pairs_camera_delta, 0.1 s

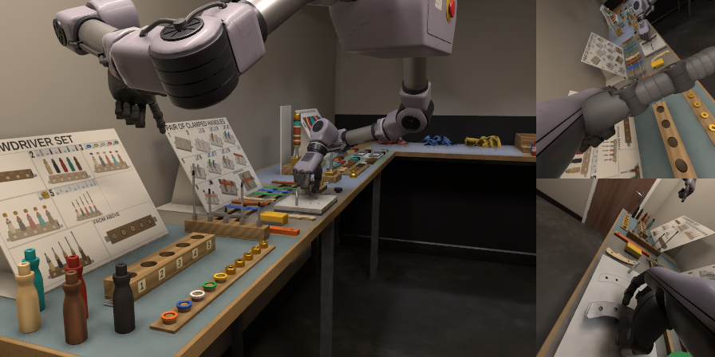R 136 53 1487, 1 98 18, -60 14 -79, 10, tips 15 28 109, 22 60 110, 5 45 63, -12 42 56, -28 40 52. L -246 -80 903, -1 100 1, -4 1 -100, 75, tips 122 -2 33, 30 -143 97, 5 -41 64, -11 -38 59, -27 -36 55. Base. Camera 1196, 0 -98 -18

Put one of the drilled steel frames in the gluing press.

R: position x=+0 y=+4 z=+0 rotation rx=+1.0 ry=-0.2 rz=+1.0 grip=-10 thumb thumb_x=+3 thumb_y=+17 thumb_z=-7 index index_x=-1 index_y=-15 index_z=-9 middle middle_x=+0 middle_y=+0 middle_z=+1 ring ring_x=+0 ring_y=+0 ring_z=+0 little little_x=+0 little_y=+0 little_z=+0 | L: position x=+0 y=+0 z=+0 grip=-1 thumb thumb_x=+0 thumb_y=+1 thumb_z=-1 index index_x=+0 index_y=+0 index_z=+0 middle middle_x=+0 middle_y=+0 middle_z=+0 ring ring_x=+0 ring_y=+1 ring_z=+0 little little_x=+0 little_y=+1 little_z=+1 | base forward=+0 left=+0 turn_left=+0.0
